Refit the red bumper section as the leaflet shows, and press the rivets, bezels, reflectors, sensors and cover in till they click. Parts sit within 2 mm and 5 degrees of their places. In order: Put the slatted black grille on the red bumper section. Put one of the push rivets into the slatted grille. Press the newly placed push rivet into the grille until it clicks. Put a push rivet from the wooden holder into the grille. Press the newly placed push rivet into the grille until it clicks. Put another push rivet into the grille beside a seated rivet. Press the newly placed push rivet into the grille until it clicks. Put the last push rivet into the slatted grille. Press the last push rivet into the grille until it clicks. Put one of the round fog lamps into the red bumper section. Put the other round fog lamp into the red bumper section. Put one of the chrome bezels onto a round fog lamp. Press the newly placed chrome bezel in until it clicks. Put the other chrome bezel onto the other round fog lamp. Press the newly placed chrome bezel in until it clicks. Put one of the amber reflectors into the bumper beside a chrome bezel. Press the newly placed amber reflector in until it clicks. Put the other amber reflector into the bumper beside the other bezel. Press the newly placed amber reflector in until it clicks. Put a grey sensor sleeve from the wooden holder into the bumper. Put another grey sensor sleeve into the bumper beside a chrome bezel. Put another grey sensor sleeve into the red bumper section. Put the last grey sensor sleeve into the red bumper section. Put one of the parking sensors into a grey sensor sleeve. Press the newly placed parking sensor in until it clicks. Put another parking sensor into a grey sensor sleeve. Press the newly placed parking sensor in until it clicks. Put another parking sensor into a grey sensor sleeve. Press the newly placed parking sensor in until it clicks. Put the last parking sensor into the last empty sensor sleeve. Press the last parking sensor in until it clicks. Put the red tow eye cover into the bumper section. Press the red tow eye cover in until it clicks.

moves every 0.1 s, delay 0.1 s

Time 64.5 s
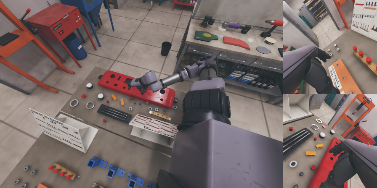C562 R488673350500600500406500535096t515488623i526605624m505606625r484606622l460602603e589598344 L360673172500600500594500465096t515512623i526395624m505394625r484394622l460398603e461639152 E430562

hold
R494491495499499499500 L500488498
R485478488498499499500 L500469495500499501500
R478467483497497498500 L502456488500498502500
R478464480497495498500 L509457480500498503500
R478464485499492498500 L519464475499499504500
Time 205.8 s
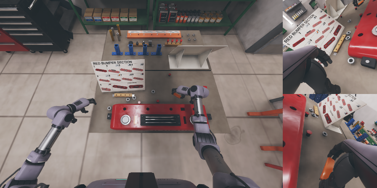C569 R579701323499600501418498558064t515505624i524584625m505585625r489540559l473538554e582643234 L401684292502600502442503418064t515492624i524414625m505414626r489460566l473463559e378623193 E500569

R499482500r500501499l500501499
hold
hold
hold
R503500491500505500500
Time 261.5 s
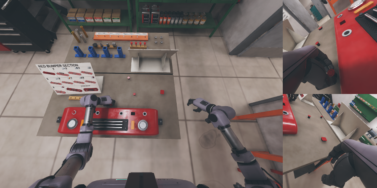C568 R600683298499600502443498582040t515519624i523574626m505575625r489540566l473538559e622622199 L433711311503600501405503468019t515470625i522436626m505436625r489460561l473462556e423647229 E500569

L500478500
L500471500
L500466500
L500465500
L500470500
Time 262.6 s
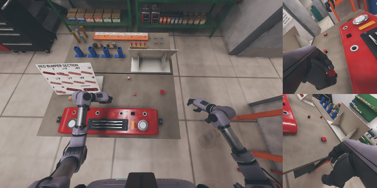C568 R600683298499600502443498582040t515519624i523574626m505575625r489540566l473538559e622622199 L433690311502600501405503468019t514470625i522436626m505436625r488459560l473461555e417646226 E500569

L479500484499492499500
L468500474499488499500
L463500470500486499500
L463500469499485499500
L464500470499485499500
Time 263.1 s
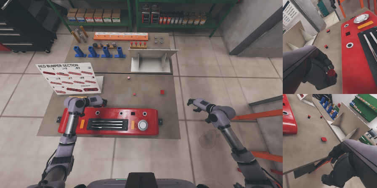C568 R600683298499600502443497582040t515519624i523574626m505575625r489540566l473538559e622622199 L422689302503600500411503454019t514470625i522436626m505436625r488459560l473461555e401640213 E500569

L472500477500488500500
L480500483500492500500
L490500491
L496500497500498499500
hold
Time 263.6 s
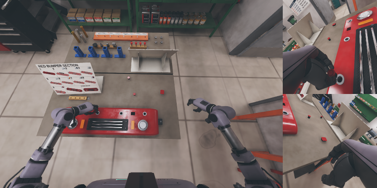C568 R599683298499600502443497582040t515519624i523574626m505575625r489540566l473538559e622622199 L409689291504600500421503438019t514470625i522436626m505436625r488459560l473461555e383624200 E500569

L500500500500500500500
L500502500
L500511499
L500521498500500501500
L501522499
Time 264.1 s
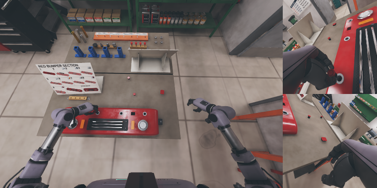C568 R600683299499600502443497582040t515519624i523574626m505575625r489540566l473538559e622622199 L409691291504600500422503438019t514470625i522436626m505436625r488459560l473461555e384625200 E500569

L501518500
L500515500
L499513500t500496499m500501500
L500508500t500499500i500501500
L500502500t500501500i500499500m500499500
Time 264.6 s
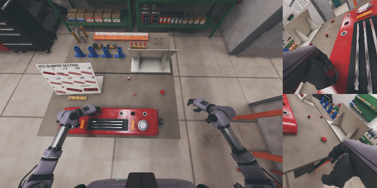C568 R600683298499600502443498582040t515519624i523574626m505575625r489540566l473538559e622622199 L409700291503600500422503438019t514470625i522436626m505436625r488459560l473461555e391631200 E500569

hold
L500499500t500501500i500499500m500499500
L500495500501500501500i500499500m500499500
L500490501t501496500i500504500m500502500r500501506l500501504
L499492501501500501500t501493500i499507500m500505500
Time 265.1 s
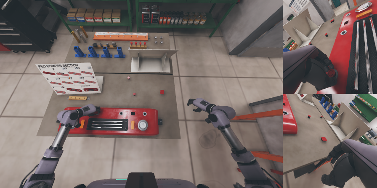C568 R600683299499600502443498582040t515519624i523574626m505575625r489540566l473538559e622622199 L409700291503600501422503438023t514472625i522435626m505434625r488459560l473461555e391631200 E500569

L500495501i499507499m500505500
L500499500t500495500m500506500
Lt500496499i500504499m500502499r500500499
L500503500t500495498i500504499m500502499r500500497l500500498
L500505500t500497500i500502500m500503500r500500501l500500501
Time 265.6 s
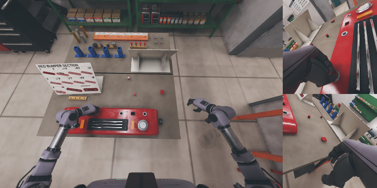C568 R600683298499600502443498582040t515519624i523574626m505575625r489540566l473538559e622622199 L409698291502600502422503438007t515464625i521443625m505441625r489460566l473462559e390630200 E500569

L500507500t500498501i500503501m500504501r500500501l500500501
L500507500t500498501i500503501m500504501
L500505500t500499500i500504500m500505500
Lt500496498i500502499m500501499
Lt500493498i500502499m500501499r500500498l500500498
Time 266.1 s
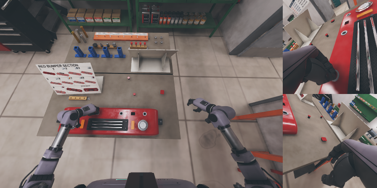C569 R597686291499600502443497582040t515519624i523574626m505575625r489540566l473538559e619625191 L407703285502600502422503438000t515462625i521448626m505446626r489460566l473462560e388634193 E500569

Lr500500497
L499502499r500500497l500500497
L499492500r500500497
L499479501500499501500
L496471506500494501500t501496499m500501500r500499498l500499498
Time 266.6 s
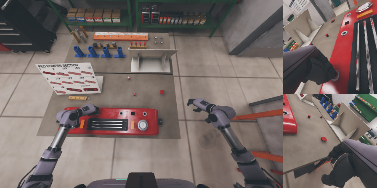C568 R600683298499600502443498582040t515519624i523574626m505575625r489540566l473538559e622622199 L409697292502600502422503438000t515458624i521448625m505447625r489460562l473462557e390631200 E500569

L493473510500488500500i500503499r500499499
L492477513500485499500
L492480513500485500500
L493484511500487500500
L495489508501490500500
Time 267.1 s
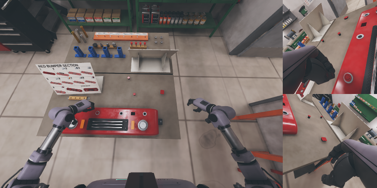C568 R600683299499600502443497582040t515519624i523574626m505575625r489540566l473538559e622622199 L406685297501600502437502422000t515458624i521448625m505448625r488459560l473461555e382623199 E500569

L498494505
hold
L500500500500500500500
hold
B500501500
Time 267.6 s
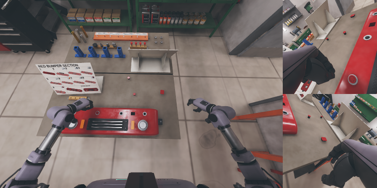C568 R600683298499600502443498582040t515519624i523574626m505575625r489540566l473538559e622622199 L405683299501600502442503418000t515458624i521448625m505448625r488459560l473461555e381622199 E500569

B501506500
B503514500
B506525500
B508536500
L498499501 B510545500
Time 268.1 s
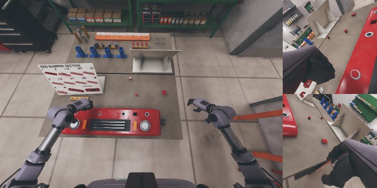C568 R599682295499600502443497582040t515519624i523574626m505575625r489540566l473538559e622621195 L403682296501600502442503419000t515458624i521448625m505448625r488459560l473461555e381621196 E500569

B512554500
B514561500
B515564500
B515567500
B515569500
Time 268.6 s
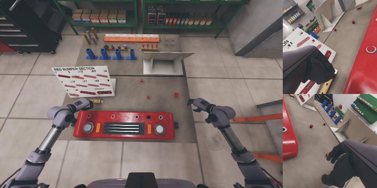C568 R595682297499600502442497581040t515519624i523574626m505575625r489540566l473538559e623621197 L400682294501600502444503417000t515458624i521448625m505448625r488459560l473461555e382621193 E500569

B515569500
B516568500
B515563501
B513559501
B511551500
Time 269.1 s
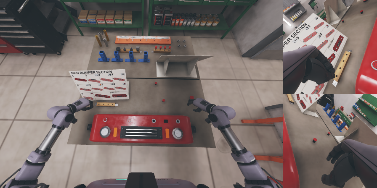C568 R593684293499600502444497583040t515519624i523574626m505575625r489540566l473538559e619624193 L398684295501600502442503419000t515458624i521448625m505448625r488459560l473461555e378623195 E500569

B510544500
B508533500
B505524500
B503513500
hold
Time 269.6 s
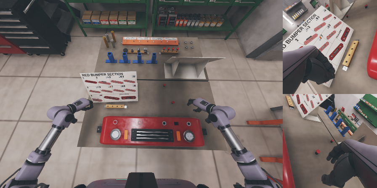C569 R597684293499600502444498583040t515519624i523574626m505575625r489540566l473538559e621623193 L402683295501600502442503419000t515458624i521448625m505448625r488459560l473461555e380622195 E500569

hold
hold
hold
hold
hold
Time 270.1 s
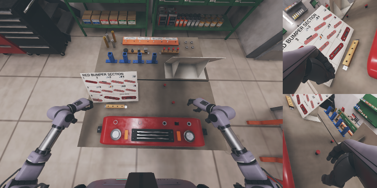C569 R597685292499600502443497582040t515519624i523574626m505575625r489540566l473538559e620624193 L402684292501600502443503418000t515458624i521448625m505448625r488459560l473461555e379623192 E500569

R493502511500501500500t500501500i500498499m500498500
R486504523500502500500t501504499i500497499
R477505535500503500500t500501500i500499500m500499500
R475505540500504500500
R472506544500504500500
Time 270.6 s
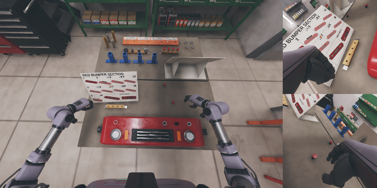C569 R591686302498600502445497584037t515521624i523572625m505573625r489540566l473538559e609635199 L402684292501600502443503418000t515458624i521448625m505448625r488459560l473461555e379623192 E500569

R472506543500504499500
R471506544500504499500
R472506543500504499500
R473506543500504500500
R473506543501504500500
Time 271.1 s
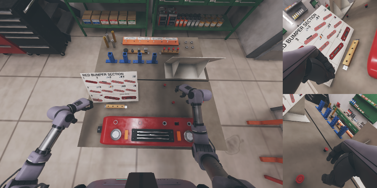C569 R576689325498600502451498587038t515520624i523573626m505573625r489540566l473538559e581648222 L402684292501600502443503418000t515458624i521448625m505448625r488459560l473461555e379623192 E500569

R472506544501504499500
R472506543501504499500
R473506542500504499500
R476506539500503500500
R480505533501503500500
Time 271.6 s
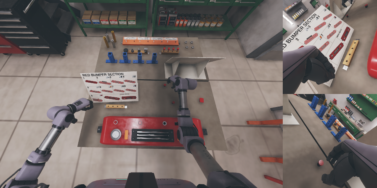C569 R562693346499600501457498590038t515520624i523573626m505573625r489540566l473538559e563644244 L402684292501600502443503418000t515458624i521448625m505448625r488459560l473461555e379623192 E500569

R486504524
R493503511
R498501504
hold
R501500500500501500500
hold
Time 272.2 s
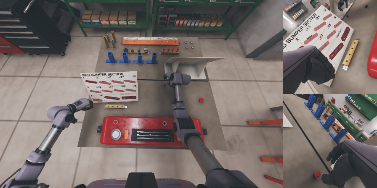C569 R557694355499600502459497591038t515520624i523573626m505573625r489540566l473538559e557639254 L402684292501600502443503418000t515458624i521448625m505448625r488459560l473461555e379623192 E500569

R500500500
hold
hold
R501500500
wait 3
R500516500
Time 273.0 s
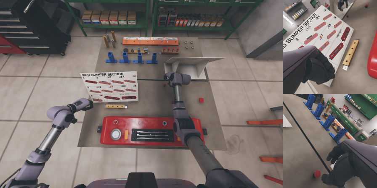C569 R557694355499600502460497592038t515520624i523573626m505573625r489540566l473538559e557639254 L402684292501600502443503418000t515458624i521448625m505448625r488459560l473461555e379623192 E500569

R500531500
R499539500500500499500
R500535501
R500528500
R500519500
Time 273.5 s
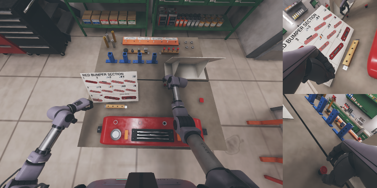C569 R557708355499600502460498591038t515520624i523573626m505573625r489540566l473538559e556636257 L402684292501600502443503418000t515458624i521448625m505448625r488459560l473461555e379623192 E500569

R500509500
hold
hold
Rt500501500i500497500m500498500
Rt500505500i499494500m500495500
Rt500508500i499491500m500492500
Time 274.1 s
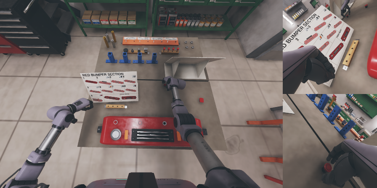C569 R557713355500600502460498592037t515521624i523572626m505573625r489540566l473538559e556634260 L402684292501600502443503418000t515458624i521448625m505448625r488459560l473461555e379623192 E500569

Rt500510500i499490500m500490500
Rt500511500i499494500m500490500
Rt500499500i500498500m500495500
Rt501502499i500496499m500499499
Rt501505498i500495498r500500498l500500498
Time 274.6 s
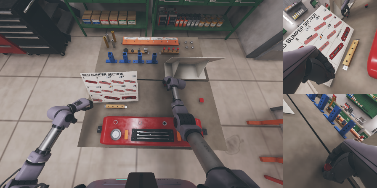C569 R557713355500600502460498592020t514528625i522563626m505562626r489540566l473538559e556634259 L402684292501600502443503418000t515458624i521448625m505448625r488459560l473461555e379623192 E500569

Rt501508498i500495499m500498499r500500497
Rr500500497l500500497
R500499500t500506499r500500497
R500494500
R500487500r500501498l500501499
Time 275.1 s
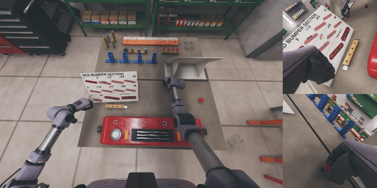C569 R557713355500600502460498592019t515528624i522562626m505562626r489540562l473538556e556634259 L402684292501600502443503418000t515458624i521448625m505448625r488459560l473461555e379623192 E500569

R500477500
R500470500
R500465500
R500465501
R500470500
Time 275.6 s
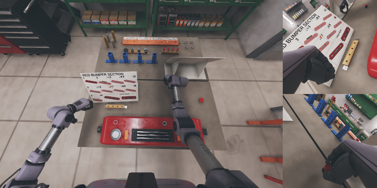C569 R557701355500600503460498592019t514528625i522562626m505562626r488541560l473539555e556638255 L402684292501600502443503418000t515458624i521448625m505448625r488459560l473461555e379623192 E500569

R500478500
R500489500
hold
hold
R500500500
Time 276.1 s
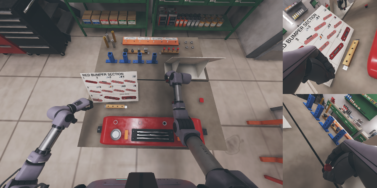C569 R557691355500600502460498591019t514528625i522562626m505562626r488541560l473539555e556639253 L402684292501600502443503418000t515458624i521448625m505448625r488459560l473461555e379623192 E500569

R500500498
R498500486500499500500
R496500471500497500500
R494501456500496501500
R494501449500496501500
R494501445500496500500
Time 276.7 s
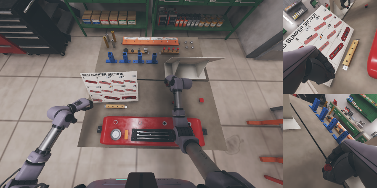C569 R555691342499600503456497590019t514528625i522562626m505562626r488541560l473539555e556645243 L402684292501600502443503418000t515458624i521448625m505448625r488459560l473461555e379623192 E500569

R493501446500495500500
R493500445499495501500
R493500444499495501500
R493500444499495500500
R493501444499495500500t502506499l500500499
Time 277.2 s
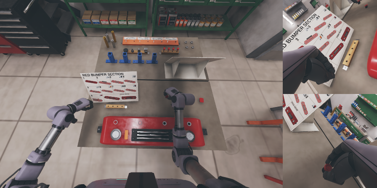C569 R552691314499600503449497586019t514528625i522562626m505562626r488541560l473539555e555653217 L402684292501600502443503418000t515458624i521448625m505448625r488459560l473461555e379623192 E500569

R493501445499495501500
R494501445500495501500
R494501446500495500500
R493501445499495500500
R493501447499496501500
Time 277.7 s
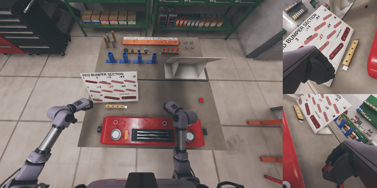C569 R549691286499600503442497582019t515528625i522562626m505562626r488541560l473539554e552653190 L402684292501600502443503418000t515458624i521448625m505448625r488459560l473461555e379623192 E500569

R494501448499496501500
R495500459500496500500
R496500470500497500500
R498500485
R500500494
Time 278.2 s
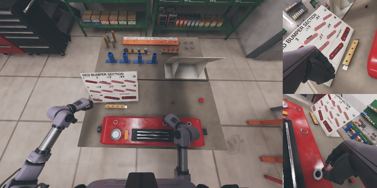C569 R546691264498600503437497578019t515528625i522562626m505562626r488541560l473539554e549645168 L402684292501600502443503418000t515458624i521448625m505448625r488459560l473461555e379623192 E500569

hold
hold
R500511501499500500500
R500522501t500506499
R500523501
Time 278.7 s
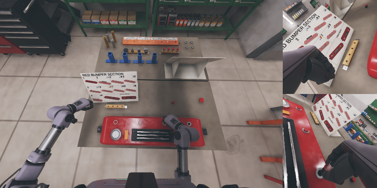C569 R546694264498600502437497578019t515528625i522562626m505562626r488541560l473539554e549645167 L402684292501600502443503418000t515458624i521448625m505448625r488459560l473461555e379623192 E500569

R500517500
R500515500
R500514499t500505499i500497499m500499499
R500508500t500502500i500499500m500499500
R499502500t500499500i500501500m500501500
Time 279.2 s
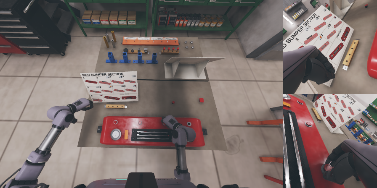C569 R546703264498600502437498578019t514527625i522562626m505562625r488541560l473539554e551645167 L402684292501600502443503418000t515458624i521448625m505448625r488459560l473461555e379623192 E500569

hold
R500499500t500499500i500501500
R501494499i500501500m500502500
R501490499t501505499i500495499m500498500r500499506l500499505
R500492499t501509499m500495500
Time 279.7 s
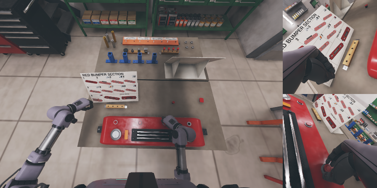C569 R546701264498600502437497578023t514526625i522563626m505563625r488541561l473538555e550645167 L402684292501600502443503418000t515458624i521448625m505448625r488459560l473461555e379623192 E500569

R499496500
Rt500505500m500497500
Rt500504500i500498500m500497500
R501503500t500504500i500495500m500495500
R501506500t500504500m500495500
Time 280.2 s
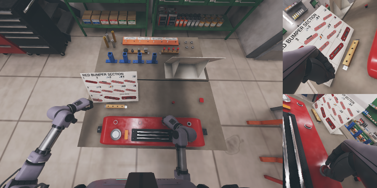C569 R546700264498600502437497578006t515536624i521557625m505557626r489540566l473538559e550645167 L402684292501600502443503418000t515458624i521448625m505448625r488459560l473461555e379623192 E500569

R500507500t500504500i499495500m500494500
R499507500t500504500i500496500
Rt500502499i500499499m500499499
Rt500504498i500499499m500500499r500500498l500500498
Rr500500497
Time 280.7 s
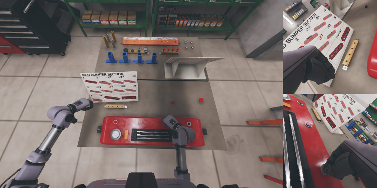C569 R546701265499600502438498578000t515538624i521551625m505551625r489540566l473538559e549644169 L401684294501600502442503418000t515458624i521448625m505448625r488459560l473461555e378623194 E500569

R499505500t500504499r500500497l500500497
R499502500t500504499r500500498
R501491503t500499500i500505501m500505501l500500499
R503479508500501501500t500489500i501511501m500515501r500500502l500500502
R512478523500508500500t500483501i502520501m500520501r500500503l500500503
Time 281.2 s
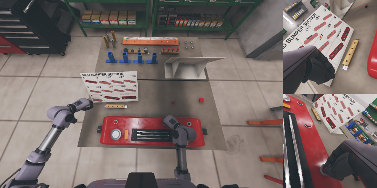C569 R547699264498600502438498578001t515538624i521554625m505554625r489540563l473538556e550645167 L402684292501600502443503418000t515458624i521448625m505448625r488459560l473461555e379623192 E500569

R521488537500515500500t500485500i502517500m500516500r500500503l500500503
R526496548500519500500
R527499549500519500500
R527500549500519500500t500499500
R528500550501519499500
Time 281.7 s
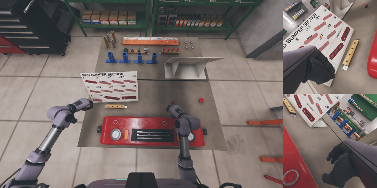C569 R558694285498600501461498592037t515521624i523573625m505573625r489540566l473538560e558651181 L402684292501600502443503418000t515458624i521448625m505448625r488459560l473461555e379623192 E500569

R528500550501519499500
R526500548500518499500
R521500540500515499500
R516500530501511499500
R509500516501506499500
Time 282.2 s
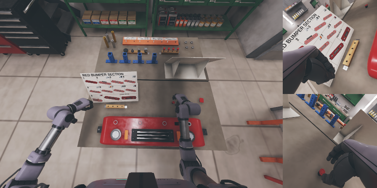C569 R571694308499600502490498599037t515521624i523573625m505573625r489540566l473538560e563654202 L402684292501600502443503418000t515458624i521448625m505448625r488459560l473461555e379623192 E500569

hold
R500501500500501500500
R499501499
R500500500500500500500
R500502500
